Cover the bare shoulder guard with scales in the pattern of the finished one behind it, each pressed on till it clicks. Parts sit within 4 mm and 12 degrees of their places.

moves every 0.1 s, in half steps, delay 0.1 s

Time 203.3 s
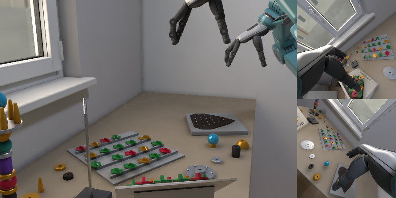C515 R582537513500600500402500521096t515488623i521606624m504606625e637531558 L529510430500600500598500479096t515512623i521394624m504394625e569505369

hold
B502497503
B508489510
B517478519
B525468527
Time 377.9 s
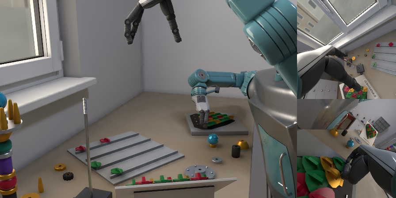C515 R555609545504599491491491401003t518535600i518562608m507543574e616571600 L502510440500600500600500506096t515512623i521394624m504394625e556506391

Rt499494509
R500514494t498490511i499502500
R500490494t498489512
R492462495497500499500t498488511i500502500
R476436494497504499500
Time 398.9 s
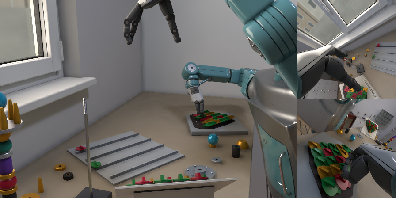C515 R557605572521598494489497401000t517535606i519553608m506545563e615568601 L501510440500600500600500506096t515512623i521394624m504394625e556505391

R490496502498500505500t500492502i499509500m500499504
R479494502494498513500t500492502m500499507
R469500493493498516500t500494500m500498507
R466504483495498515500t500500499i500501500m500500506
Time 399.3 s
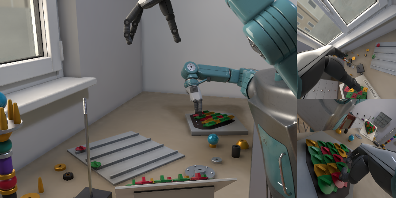C515 R554604572515598492490494401011t517527608i518562608m506543568e615568601 L501510440500600500600500506096t515512623i521394624m504394625e556505391

R476506481496498517500t500504499m500500504e496508501
R489506487496498517500t500505499m500501503e510514498
R498514494495500510500t500504500
R499520498
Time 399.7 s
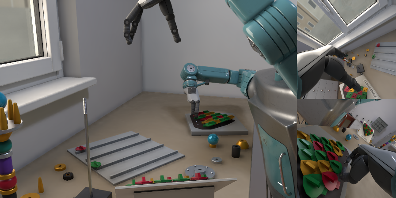C515 R549606568505599489492490401008t517530606i518562608m506543573e614569601 L501510440500600500600500506096t515512623i521394624m504394625e556505391

R500524500
R500526500
R500530500t500500501
R499532498
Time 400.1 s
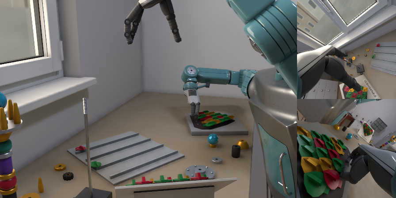C515 R549608569504599489492489401005t518533603i518562608m506544574e615569601 L502510440500600500600500506096t515512623i521394624m504394625e556505391

R501530497t500499504
Rt499497506
Rt499496507
Rt499495508
Rt499494509
R500514494t498491510i499502499
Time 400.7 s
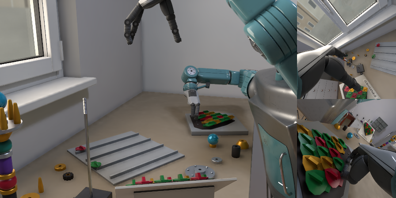C515 R549609569503599490492490401003t518535601i518562608m506544574e615569601 L502510440500600500600500506096t515512623i521394624m504394625e556505391

R500490494t498490511
R495462491497502499500t498490510i500502500
R485436484497506499500t498491506e480496503
R467432465499510498500t500500498e462490508
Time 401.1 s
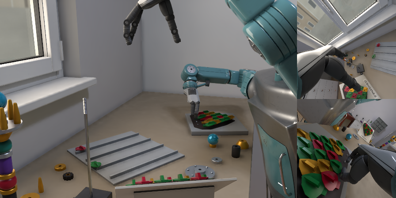C515 R548605568504599489491490401012t517527611i518564608m506544574e614569601 L501511440500600500600500506096t515512623i521394624m504394625e556505391

R444452442500514500500t501505495e446482510
R428476429500518500500t501505495
R424490424500520500500
R423498422498522501500
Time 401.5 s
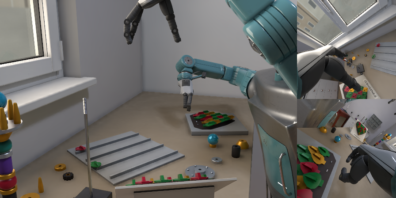C515 R538595558504599489482490402011t517528608i518564608m506544574e604566603 L501510440500600500600500506096t515512623i521394624m504394625e556505391

R423500422499522503500t500501499
R423502422501524502500
R420500421501526502500
R420500421500526500500
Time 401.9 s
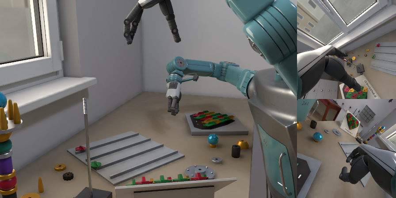C515 R522594542502599489467490406009t517530606i518564608m506544574e588560603 L501510440500600500600500506096t515512623i521394624m504394625e556505391

R421502423498526501500e416472477
R423502422499528503500e418468470
R423500422501528502500
R420500421501528502500
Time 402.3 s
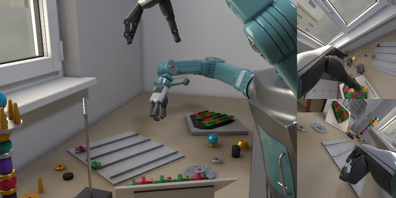C515 R506594525500599489450490414009t517530606i518564608m506544574e571554598 L501510440500600500600500506096t515512623i521394624m504394625e556505391

R420502421501528502500
R421502423501528502500
R421502423501526502500
R421502423501526502500e426472424
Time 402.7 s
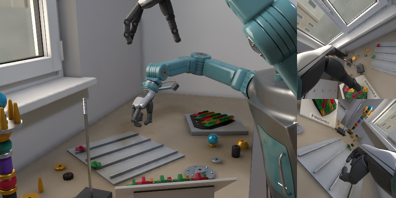C515 R490594509498599490434491425009t517530606i518564608m506544574e553548587 L501510440500600500600500506096t515512623i521394624m504394625e556505391

R421502423501526502500e429474416
R420498421501526502500e436480413
R419502424501524502500e441488407
R419504424501522502500e444496399
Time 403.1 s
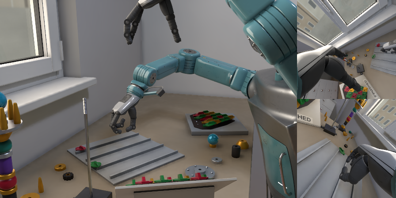C515 R473594493496600491422492438009t517530606i518564608m506544574e538543570 L501510440500600500600500506096t515512623i521394624m504394625e556505391

R422514425501522502500e452502396
R430526430501520502500
R442540445501516502500
R460548464501512502500
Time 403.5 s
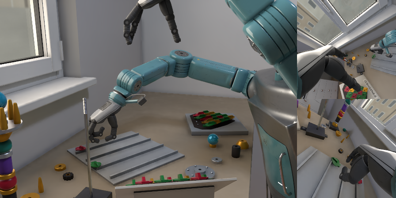C515 R458596477495600492413492451009t517530606i518564608m506544574e528543549 L501511440500600500600500506096t515512623i521394624m504394625e556505391

R478546483501508502500
R492534495501506502500
hold
hold
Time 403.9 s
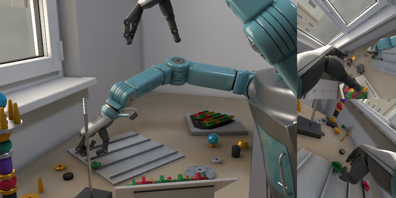C515 R452605472494600493410492456009t517530606i518564608m506544574e525548541 L501510440500600500600500506096t515512623i521394624m504394625e556505391

hold
R505510490503500501500t500502500i500497500
R512520480503502501500t500504500i500495500
R513524478504504499500t500504500i500495500
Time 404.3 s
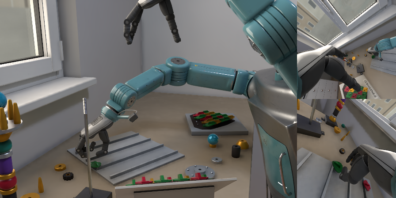C515 R453606472494600493410491457009t517530606i518564608m506544574e525548540 L501510440500600500600500506096t515512623i521394624m504394625e556505391

R509518484t500503500i500495500
R505510490503502501500i501495500
R502504495t501502500i501495500
R501500497500500500500t501502500i501494499
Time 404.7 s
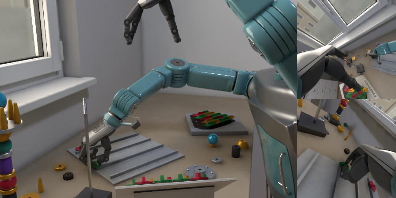C515 R455610468494600495409492458002t517534606i518558608m506544574e524549537 L501510440500600500600500506096t515512623i521394624m504394625e556505391

Rt500503500i500495499
Rt500503500
Rt500500499i500499499
Rt501502498i501497498m500500498
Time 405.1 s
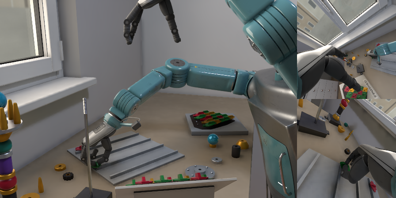C515 R455610468494600495409492458000t518536607i519553608m506544574e524549537 L501510440500600500600500506096t515512623i521394624m504394625e556505391

R500496500t500504497i501495497m500500497
R500488500m500500497
R501472504500498500500t500506497i501494497m500500497
R507454506500496500500m500500497e506472510
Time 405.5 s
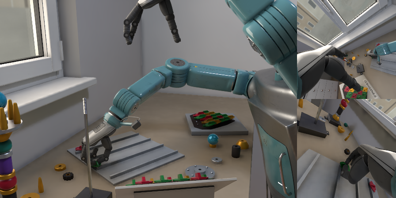C515 R455609468494600495409492458000t518536606i519553608m506544571e524549537 L501510440500600500600500506096t515512623i521394624m504394625e556505391

R520442518500492500500m500500497e512464532
R540440538499486498500m500500497e522460562
R561454558499482498500
R574472570499480498500m500500497
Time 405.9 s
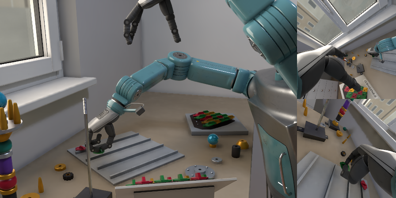C515 R458600470494600495411492454000t518536606i519552608m506544568e527542544 L501510440500600500600500506096t515512623i521394624m504394625e556505391

R583488575500478496500
R583496577500476496500m500500497
R584500579499476496500e560508599
R584502579499474496500
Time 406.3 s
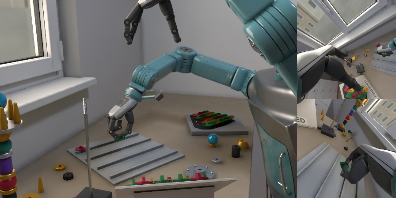C515 R475594487496600494420493440000t518536606i519552608m507544564e536541565 L501510440500600500600500506096t515512623i521394624m504394625e556505391

R584502579500472496500
R584502579500472496500
R584500579500472496500
R584500579500472496500
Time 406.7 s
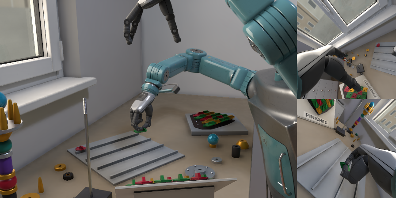C515 R493594503499600493433494426000t518536606i519552608m507544563e550545584 L501510440500600500600500506096t515512623i521394624m504394625e556505391

R583502577500472494500
R583502577498470494500
R584502579499470496500
R584500579500472496500
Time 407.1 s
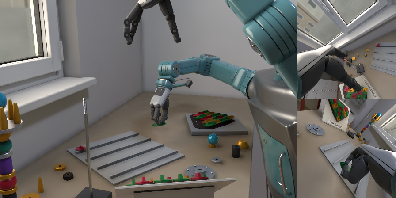C515 R510594519502600492449495414000t518536606i519552608m507544563e569552597 L501510440500600500600500506096t515512623i521394624m504394625e556505391

R584500579500472496500
R584502579500472496500
R584502579500474496500
R584500579500476496500e585538504
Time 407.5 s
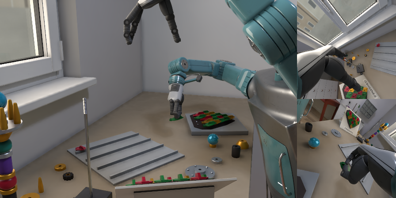C515 R528594536505600493466495406000t518536606i519552608m507544563e588560603 L501510440500600500600500506096t515512623i521394624m504394625e556505391

R584500579500478496500e582542496
R582502580500478496500e576540492
R578506575500480496500e568536489
R570510565500484496500
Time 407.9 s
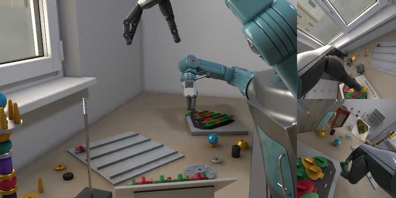C515 R545594552508599493482495402000t518536606i519552608m507544563e606568603 L501510440500600500600500506096t515512623i521394624m504394625e556506391

R551520549501488497500
R528528528
R511526513
R503514503
